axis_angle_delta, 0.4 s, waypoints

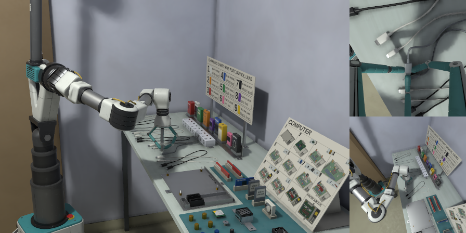R 458 -387 -5, 0 0 -100, 38 -93 0, 15, tips 0 -13 167, 13 8 167, -11 6 167. Base. Camera -619 -1906 796, 57 76 -31, 80 -60 1

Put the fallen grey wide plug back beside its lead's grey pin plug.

position: -2.2 0.8 -0.4; rotation: 0.00 0.00 -1.00 22.0; gripper: 0.1; thumb: 0.0 0.5 -0.2; index: -0.6 -0.4 -0.3; middle: 0.5 -0.3 -0.3
base: 0.0 0.0 0.0
